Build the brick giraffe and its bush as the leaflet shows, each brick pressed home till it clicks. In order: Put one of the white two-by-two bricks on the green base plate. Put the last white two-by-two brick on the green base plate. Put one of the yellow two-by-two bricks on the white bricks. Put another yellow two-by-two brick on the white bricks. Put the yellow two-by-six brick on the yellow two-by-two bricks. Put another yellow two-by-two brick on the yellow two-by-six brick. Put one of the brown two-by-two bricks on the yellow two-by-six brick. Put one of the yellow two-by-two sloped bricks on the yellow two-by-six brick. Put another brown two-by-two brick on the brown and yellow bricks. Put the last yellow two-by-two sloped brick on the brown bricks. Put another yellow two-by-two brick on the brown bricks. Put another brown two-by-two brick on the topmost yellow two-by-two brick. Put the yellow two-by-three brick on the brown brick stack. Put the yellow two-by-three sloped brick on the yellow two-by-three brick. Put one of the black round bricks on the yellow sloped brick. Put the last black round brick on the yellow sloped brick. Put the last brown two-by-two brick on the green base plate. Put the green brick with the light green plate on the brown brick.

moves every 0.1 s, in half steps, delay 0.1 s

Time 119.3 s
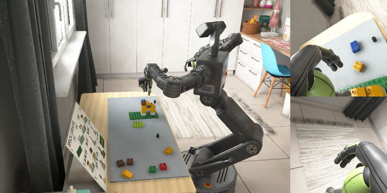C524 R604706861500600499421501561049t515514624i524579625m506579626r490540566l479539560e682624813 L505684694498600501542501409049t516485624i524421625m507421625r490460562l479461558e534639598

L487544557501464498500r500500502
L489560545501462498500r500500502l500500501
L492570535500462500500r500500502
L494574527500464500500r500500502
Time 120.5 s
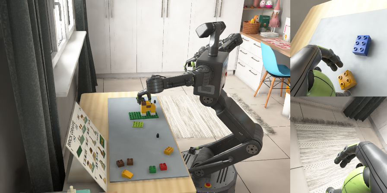C524 R604706861500600499421501561049t515514624i524579625m506579626r490540566l479539560e682624813 L502715709500600500582500443049t516485624i524421625m507421625r490460566l478461560e515646621

hold
hold
L498518501
L498534501t499494500i500506500m499505500
L498526501t499488500i500512500m499511500
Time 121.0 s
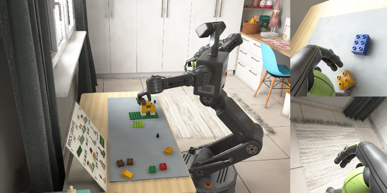C524 R604706861500600499421501561049t515514624i524579625m506579626r490540566l479539560e682624813 L502719710500600500582500443047t515485624i524422625m507422625r490460566l478461560e515649622

L498510499t500488500m500511500
L501500498t500490500m500510500
L501496498t501494499i499503499m500502499r500500499l500500499
L499486498t502481494i498510497m499507497r500500497l501500497
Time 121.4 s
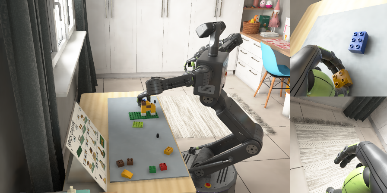C524 R604706861500600499421501561049t515514624i524579625m506579626r490540566l479539560e682624813 L501720710500600500582500443029t515475624i524432625m506432625r490460566l478461560e515649622

L499472496t503468487i498516495m499513494
L498458491t503467487i498517495m499515494r500500497
L498452485t504467487i498520494m500517494r500500497l501500498
L500468487m500518493l501500498
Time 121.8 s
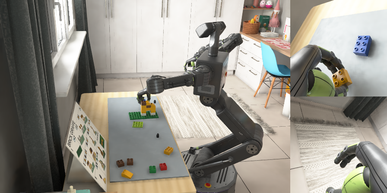C524 R604706861500600499421501561049t515514624i524579625m506579626r490540566l479539560e682624813 L501712708500600500582500443026t515473624i523432625m506432624r490460562l479461556e516646619

Lr500500497l500500498
L498498499i498518494m499516493r500500497l500500498
Lt503469488i498517495m499515494l500500498
L498496499t503471489i498515495m499514495r500499497l500499498
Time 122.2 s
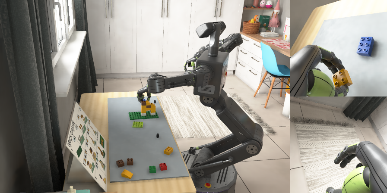C524 R604706861500600499421501561049t515514624i524579625m506579626r490540566l479539560e682624813 L501711708500600500582500443025t515473624i524433625m507433625r490460559l479461554e517645618

L500480494500508500500t503473490m499513495l500499498e507484492
L500462487500518500500e517476472
L497450480500526500500t503474491i498514496m499512495r499499499l500499499e526474460
L497444474501534498500e534476454
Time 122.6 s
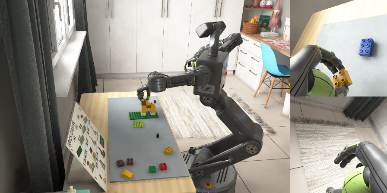C524 R604706861500600499421501561049t515514624i524579625m506579626r490540566l479539560e682624813 L501704706499600500575500433026t515473624i524433625m506432625r490459557l478459552e520641614

L497442468501536498500r500498499l500499499e540478449
L496444463501536498500
L497448462501536498500
L495450459500536500500
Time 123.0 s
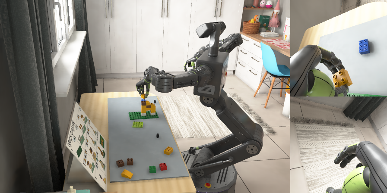C524 R604706861500600499421501561049t515514624i524579625m506579626r490540566l479539560e683624813 L501692698500600500554500416026t515473624i524433625m506432625r490457556l478458551e529638603

L495456453500536500500
L495468446501536498500
L496492444501538498500
L496516449501536498500
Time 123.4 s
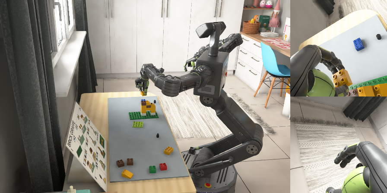C524 R604706861500600499421501561049t515514624i524579625m506579626r490540566l479539560e683624813 L500685687500600501529501404026t515473624i524433625m506432625r490457556l478458551e537640595

L496532463500526500500
L497538482500514500500
L497526495
hold
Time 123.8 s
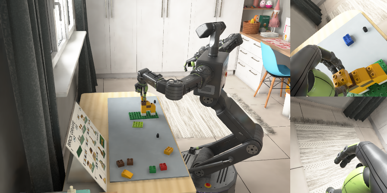C524 R604706861500600499421501561049t515514624i524579625m506579626r490540566l479539560e683624813 L500692682501600501517501401026t515473624i524433625m506432625r490457556l478458551e539643593

L500500500
hold
hold
hold
L498504499500502500500
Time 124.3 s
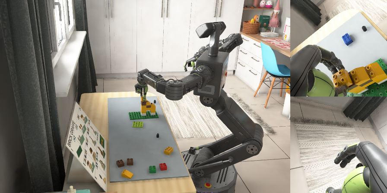C524 R604706861500600499421501561049t515514624i524579625m506579626r490540566l479539560e683624813 L500692682500600501517500401026t515473624i524433625m506432625r490457556l478458551e539643593

L498510499501504498500
L498510499
L498508499
L501504498
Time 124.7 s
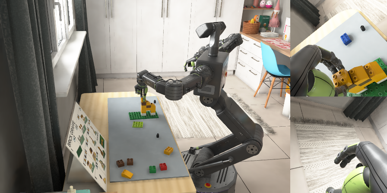C524 R604706861500600499421501561049t515514624i524579625m506579626r490540566l479539560e683624813 L500694682501600501516501401026t515473624i524433625m506433625r490457556l478458551e538643594

L501502496
L502502501
L501502504
L497502503
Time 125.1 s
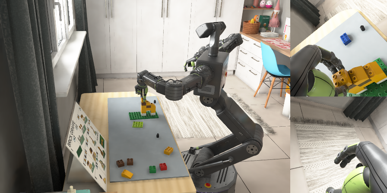C524 R604706861500600499421501561049t515514624i524579625m506579626r490540566l479539560e683624813 L500694682501600501516501401026t515473624i524433625m506433624r490457556l478458551e539643594

L492502498
L495502494
L500502494
L501504496t502473490i498515495m500513495
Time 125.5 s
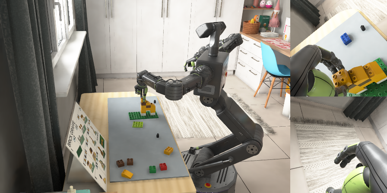C524 R604706861500600499421501561049t515514624i524579625m506579626r490540566l479539560e683624813 L500694682501600501516501401026t515473624i524433625m506432625r490457556l478458551e539643593

L500506500
L499514502
L500524500
L498522499t503468488i498516495m499514495
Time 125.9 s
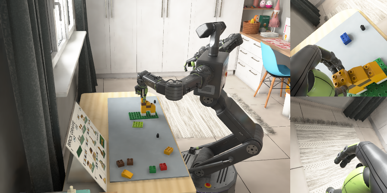C524 R605706861500600499421501561049t515514624i524579625m506579626r490540566l479539560e682624813 L500695682501600501516501401026t514474624i523434625m506433624r490457556l478458551e539643594

Lt504466487i498517495m499515495
Lt505465486m499515494
Lm500515494
L499516498t503473491i499513496m500512496
L497510497t501490498i500504499m500504499
L495502494t500501500i500499500m500499500
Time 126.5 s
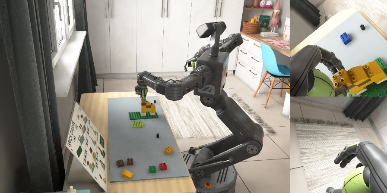C524 R605706861500600499421501561049t515514624i524579625m506579626r490540566l479539560e682625813 L500695682501600501516501401026t515474624i524434625m506434624r490457556l478458551e538643594

L495500496500500500500t500503500i499497500m500497500
L497496497t499500500i499500500m499500500
L499484498t500501500i500499500m499499500
L498468499t500508500i500492500m500492500r500501502l500501501
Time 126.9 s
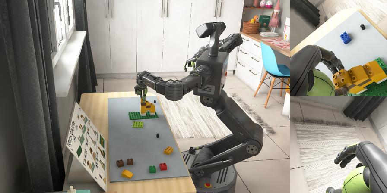C524 R604706861500600499421501561049t515514624i524579625m506579626r490540566l479539560e683624813 L500694682501600501516501401031t514477624i523431625m505431624r490457556l478458551e539643593

L498456499t500510500i500489500m501490500r500503503l501503503
L498450499t500508500i500492500r500502506l501502505e499486502
L498452499t500503500m501497501r500501504e499484502
L498460501r500500503
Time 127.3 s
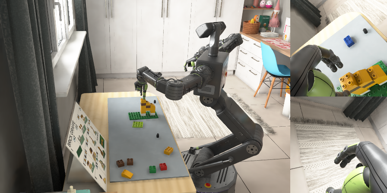C524 R604706861500600499421501561049t515514624i524579625m506579626r490540566l479539560e682624813 L500685682500600501515501401049t514486624i523422625m506422625r491460560l479461555e539641593

L500480500r500500502l500499503
Ll500500504
Lm500499500r500500502
L498500499r500500502
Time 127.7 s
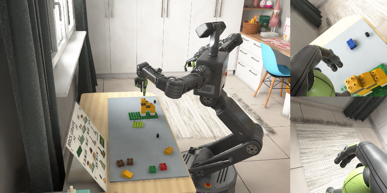C524 R604706861500600499421501561049t515514624i524579625m506579626r490540566l479539560e682624813 L500681682501600501516501401049t515486624i523422625m507422625r491460563l479461559e539640594

B500501500
Lr500500502 B496507500
B490519500
B483532501
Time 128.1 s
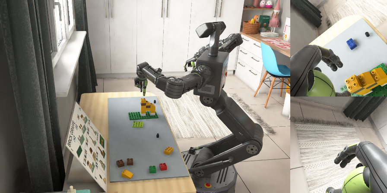C524 R604707860500600498421501561049t515514624i524579625m506579626r490540566l479539560e683624809 L500681681501600500515500401049t515486624i523422625m507421625r491460565l479461560e539640590

B478542502
B474549502
B472552501
B473550501
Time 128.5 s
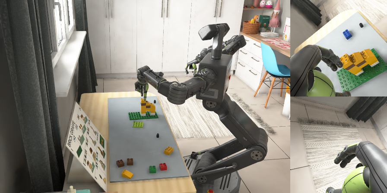C524 R605705837500600499420501561049t515514624i524579625m506579626r490540566l479539560e684624786 L501681657501600501516501401049t515486624i523422625m507421625r491460566l479461560e542640566

B477544501
B482535501
B487524501
B494511501
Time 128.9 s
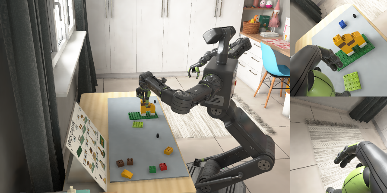C524 R607705817500600499420500560049t515514624i524579625m506579626r490540566l479539560e685624769 L503681636501600502516501401049t515486624i523422625m507421625r491460566l479461560e543640548

hold
hold
hold
hold
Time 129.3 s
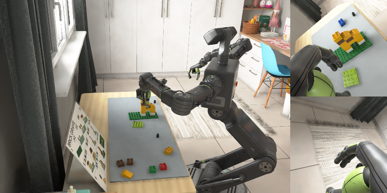C524 R606706817500600498420501560049t515514624i524579625m506579626r490540566l479539560e685624768 L503681636501600501516501401049t515486624i523422625m507421625r491460566l479461560e543640548

hold
hold
hold
hold
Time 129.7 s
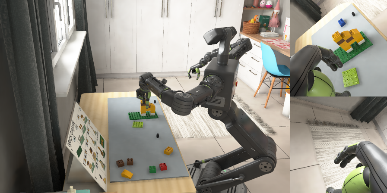C524 R607706816500600499420501560049t515514624i524579625m506579626r490540566l479539560e685624768 L503681635501600501516501401049t515486624i523422625m507421625r491460566l479461560e543640548

L498500499500464500500
L498500499498426499500
L500498500498412499500
L500498500500412500500
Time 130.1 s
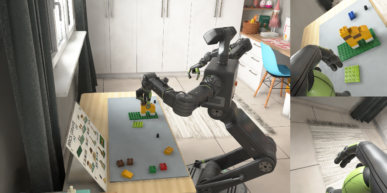C524 R607706816500600499420501560049t515514624i524579625m506579626r490540566l479539560e685624768 L503681635501600500549500413049t515486624i523422625m507421625r491460566l479461560e546641546

L500498500500412500500
L498498501498410499500
L498500501498406499500e446464549
L498500501498402501500
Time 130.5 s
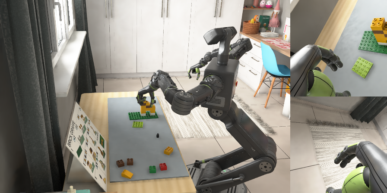C524 R607706816500600499420501560049t515514624i524579625m506579626r490540566l479539560e685624768 L504681635501600501593499462049t515486624i523422625m507421625r491460566l479461560e539637552

L496498499498400501500e431452580
L498500499498398499500
L493496494496408499500e446464582
L484486483496442499500e477476541
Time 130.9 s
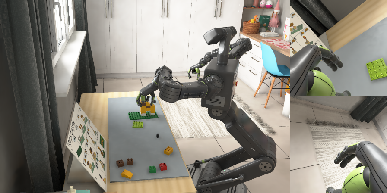C524 R607706816500600499420501560049t515514624i524579625m506579626r490540566l479539560e685624768 L503681636500600502594499534049t515486624i523422625m507421625r491460566l479461560e526628569

L471478464498470499500e506492493
L456484439498474499500e520506468
L445494419498468499500e524516461
L443502410500464500500e526520460
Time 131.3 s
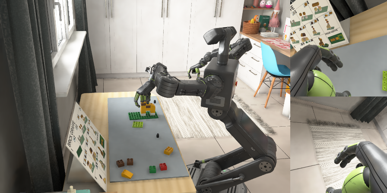C524 R607706816500600499420501560049t515514624i524579625m506579626r490540566l479539560e685624768 L496678626500600501581499559049t515486624i523422625m507421625r491460566l479461560e529629564

L448512407500464500500e525524464
L455518405498464499500e525524466
L462524403498464499500e527522466
L468528403498462501500
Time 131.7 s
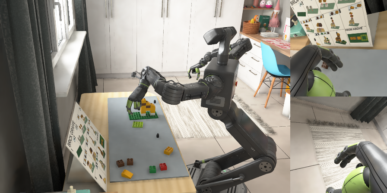C524 R606706816500600499420501560049t515514624i524579625m506579626r490540566l479539560e685624768 L485681606501600501561499579049t515486624i523422625m507421625r491460566l479461560e535634556

L475534403498462501500
L480538404499464502500
L487542404499464502500
L492546406498464501500
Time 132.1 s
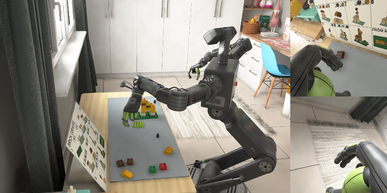C524 R606706816500600499420501560049t515514624i524579625m506579626r490540566l479539560e685624768 L480688584500600501537499593049t515486624i523422625m507421625r491460566l479461560e540640550

L498552410498464499500
L503556411500462500500
L507560414499464502500
L513564422498468501500
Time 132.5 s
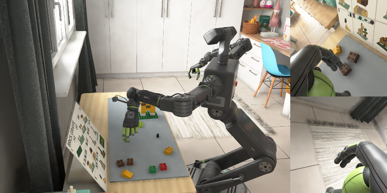C524 R606706816500600499420501560049t515514624i524579625m506579626r490540566l479539560e685624768 L480700564500600501510499600049t515486624i523422625m507421625r491460566l479461560e545644546

L515566436498474499500
L511556457500486500500
L506542479
L502520492
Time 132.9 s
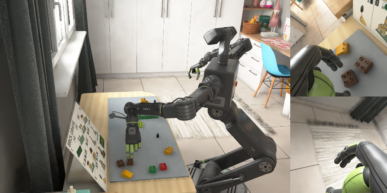C524 R606706816500600499420501560049t515514624i524579625m506579626r490540566l479539560e685624768 L483713552500600500494500600049t515486624i523422625m507421625r491460566l479461560e547646545

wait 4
L499500502
hold
hold
L496520499
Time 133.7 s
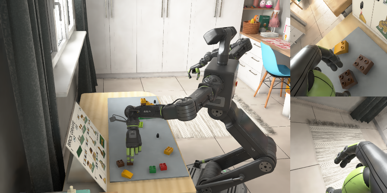C524 R607706816500600499420501560049t515514624i524579625m506579626r490540566l479539560e685624768 L483715552500600500494500600049t515486624i523422625m507421625r491460566l479461560e547646545

L495540496t500494500i500506500m500506500
Re500500500 L497532497t500488500i500512500m500512500e487496509
Lt500488500m500512500
Lt500490500m500505500
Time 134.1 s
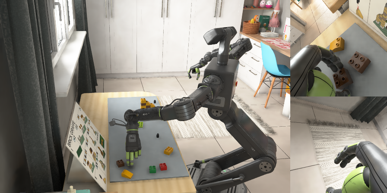C524 R606706816500600499420501560049t515514624i524579625m506579626r490540566l479539560e685624768 L482721551500600500495500600034t515478624i523430625m507429626r491460566l479461560e545646546

L500496500t500503500i500504500m500502500
L500484500t501490497i500506498m499507497r499500499l500500499
L499472502t503475492i499512496m499514494r500500497l500500497
L500458508t505463485i498516494m499517492l501500497
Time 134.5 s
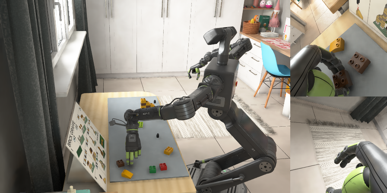C524 R606706816500600499420501560049t515514624i524579625m506579626r490540566l479539560e685624768 L482719551500600500495500600028t515476624i524434625m506433625r490460565l479461559e546646546

L500452515m500516493r500500497
L499468510t504464486i498517495m499517494r500500497l501499498
Lt504465486m499517493l501500498
Lm499518493r500500497l500500498
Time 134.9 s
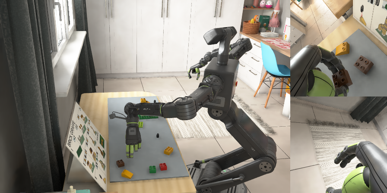C524 R607706816500600499420501560049t515514624i524579625m506579626r490540566l479539560e685624768 L483711553500600500495500600026t515474624i524434625m506433625r490460562l479460556e547645545

Lt503468487i497517494m500517493r500500497l500500498
Lt503471489i497515495m500515494l500500498
Lt502473491i498513496m499514495r500499498l500499498
L501490511t502475492i499512496m499513495l500499498
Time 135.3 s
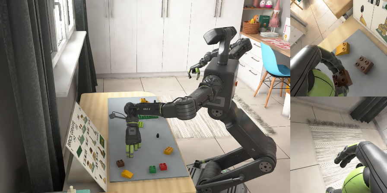C524 R607706816500600499420501560049t515514624i524579625m506579626r490540566l479539560e685624768 L482711553500600500495500600026t515474624i523434625m507433625r491460558l479460553e547645545

L503478526498504499500t502476492m499512495r499499498
L504464549500514500500t502477493i498512497m499512496r499499499l500499499
L508456573500526500500l500499499
L511452591500534500500t502473491i498513496m499514495r500498499
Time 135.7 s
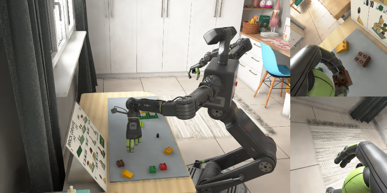C524 R606706816500600499420501560049t515514624i524579625m506579626r490540566l479539560e685624768 L484705563500600500505500600026t515474624i523434625m506433625r490459557l478459551e546644546

L513456598500536500500i499514496
L513460598500534500500
L511462597501534498500e470476524
L510464599501536498500e467474528
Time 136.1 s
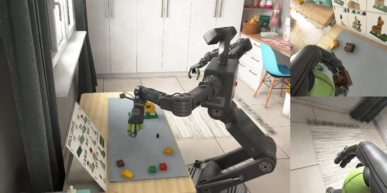C524 R607706816500600499420501560049t515514624i524579625m506579626r490540566l479539560e685624768 L487696585499600499531501595026t515474624i524434625m506433625r490457556l478458551e541641549

L512466600500536500500e466472532
L514470600502534501500
L512470600502534499500t503474492i498513496m500513495
L512472601501536498500
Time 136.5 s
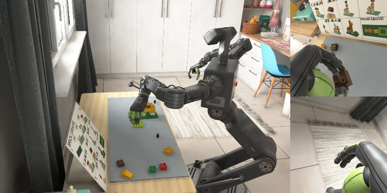C524 R607706816500600499420501560049t515514624i524579625m506579626r490540566l479539560e685624768 L490688607499600500555501583026t515474624i524434625m506433625r490457556l478458551e533635558

L512476601501536498500
L512478601502534501500e462470560
L514480602502534501500e465468563
L514480602502536501500e467472568
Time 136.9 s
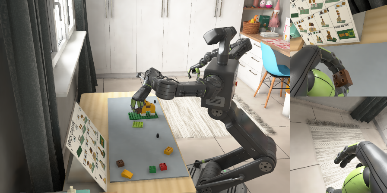C524 R606706816500600499420501560049t515514624i524579625m506579626r490540566l479539560e685624768 L492684629499600500575501566026t515475624i524434625m507433625r490457556l478458551e524629571

L514484602502536499500t502475492i498512496m499512495e471476569
L511488603502536499500
L511490603502534501500
L514494602502534501500
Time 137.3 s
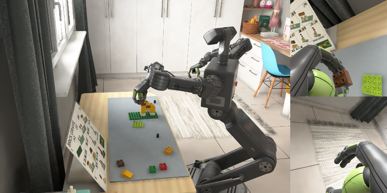C524 R607706816500600499420501560049t515514624i524579625m506579626r490540566l479539560e685624768 L495681652499600501590501544026t515475624i524434625m507433625r490457556l478458551e518624587

L514498602502536501500t503474491
L512506600502532501500e486494577
L513514598502526501500e489498580
L512524581502518501500t503473491i498513496m499513495e492506571
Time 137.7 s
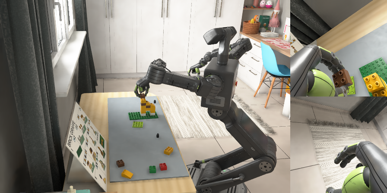C524 R606706816500600499420501560049t515514624i524579625m506579626r490540566l479539560e685624768 L498682675499600501598501521026t515474624i524434625m507433625r490457556l478458551e514623605

L507530552
L501524523
L500514506
L501502498
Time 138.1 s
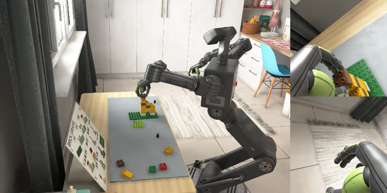C524 R606706816500600499420501560049t515514624i524579625m506579626r490540566l479539560e685624768 L499687683499600502598501518026t515474624i523434625m506433625r490457556l478458551e513626612

hold
hold
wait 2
L499498496
L500498494
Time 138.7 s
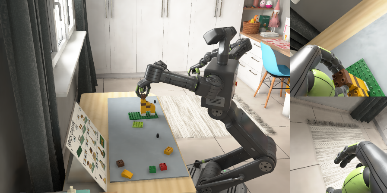C524 R606706816500600499420501560049t515514624i524579625m506579626r490540566l479539560e685624768 L499687683499600502598501518026t515474624i523434625m506433625r490457556l478458551e513626612

hold
hold
hold
L501506498
L499512498499502498500
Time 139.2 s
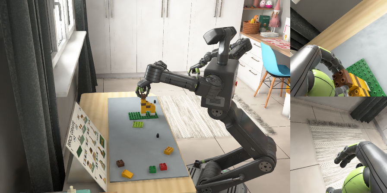C524 R606706816500600499420501560049t515514624i524579625m506579626r490540566l479539560e685624768 L499687682499600502598501518026t515474624i523434625m506433625r490457556l478458551e513626611

L499512496
L499508496500500500500
hold
L499500498t502473490
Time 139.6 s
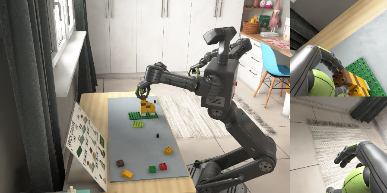C524 R606706816500600499420501560049t515514624i524579625m506579626r490540566l479539560e685624768 L499689682499600501598500517026t515474624i523434625m506433625r490457556l478458551e513627611

L501500496
L503500497
L502500501i498514495
L501500504t502472490i498515495
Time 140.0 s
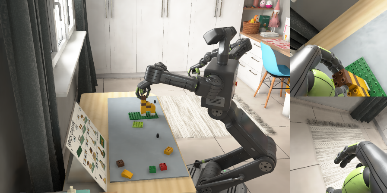C524 R606706816500600499420501560049t515514624i524579625m506579626r490540566l479539560e685624768 L500689682499600501598501517026t515474624i523434625m506433625r490457556l478458551e513627611

L498500501m500514495
L495500496t503470489
L497502495
L501504496
